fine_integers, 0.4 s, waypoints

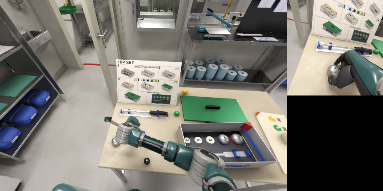R 420 243 20, 3 29 -96, 99 -13 -1, 24, tips 15 20 125, 15 74 125, 6 44 74, -10 40 66, -21 39 59. Base. Camera 127 28 693, 63 24 -74, 36 -93 0
41999,24261,2003,-21967,-19239,-3260,2417,1531,1975,12459,1508,7431,12532,625,4352,7394,-1001,4010,6618,-2149,3931,5947,0,0,0

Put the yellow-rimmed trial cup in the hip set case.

41984,24250,2524,-21965,-19236,-3262,746,1667,4167,11896,1813,5076,11926,629,4357,6844,-999,4008,6186,-2022,3984,5532,15,-19,0
